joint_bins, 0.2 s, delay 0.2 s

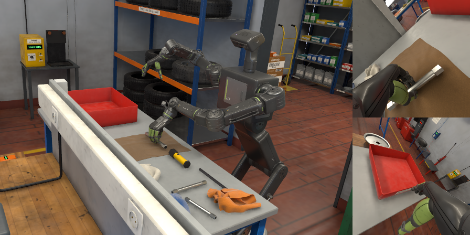R joints 66 105 -40 123 -105 95 -114, 325 -509 1134, 1 0 -100, 65 -76 0, 96, tips 15 -12 123, 21 106 124, 4 106 125, -13 107 122, -28 104 102. L joints 70 -12 -89 74 33 -86 86, 472 -177 876, 0 0 -100, -100 3 0, 14, tips 15 -30 125, 21 -59 126, 4 -58 125, -13 -58 121, -27 -55 109. Torso joints 431. Base. Camera 1355 1311 1670, -52 -77 -36, -84 53 8

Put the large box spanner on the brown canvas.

128 128 128 128 128 128 128 255 128 128 128 128 128 128 128 128 128 128 128 128 128 128 128 128 128 128 128 128 128 128 0 128 128 128 128 128 128 128 128 128 128 128 128 128 128 128 128 128 128 128
